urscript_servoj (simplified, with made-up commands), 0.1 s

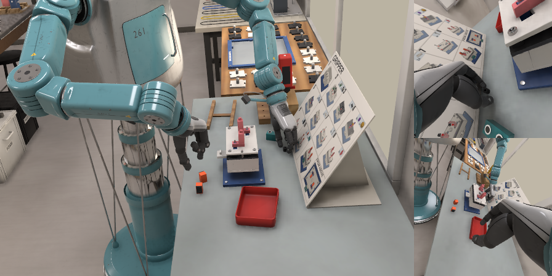R joints 59 57 -57 79 108 -78 -74, 467 -319 1017, 0 1 -100, 5 100 1, 19, tips 15 23 124, 15 70 125, 7 44 74. L joints 67 27 -111 76 30 -27 62, 506 109 815, 0 0 -100, -86 51 0, 15, tips 15 -25 125, 15 -68 125, 7 -44 74. Torso joints 412. Base. Camera 999 -1039 1599, -48 71 -51, 85 52 -9
right: servoj([1.0369, 0.9949, -1.0022, 1.3787, 1.8825, -1.3569, -1.2929])
right: rq_move(206)
right: set_thumb([0.015, 0.023, 0.124])
right: set_index([0.015, 0.070, 0.125])
right: set_middle([0.007, 0.044, 0.074])
left: servoj([1.1764, 0.4680, -1.9368, 1.3308, 0.5279, -0.4682, 1.0869])
left: rq_move(214)
left: set_thumb([0.015, -0.025, 0.125])
left: set_index([0.015, -0.068, 0.125])
left: set_middle([0.007, -0.044, 0.074])
set_torso([0.412])
set_base([0.000, 0.000, 0.0000])

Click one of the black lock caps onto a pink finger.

right: rq_move(205)
right: set_thumb([0.015, 0.024, 0.124])
left: servoj([1.1745, 0.4687, -1.9345, 1.3312, 0.5235, -0.4683, 1.0888])
left: rq_move(236)
left: set_thumb([0.015, -0.032, 0.125])
left: set_index([0.015, -0.063, 0.125])
set_base([0.000, 0.000, 0.0001])
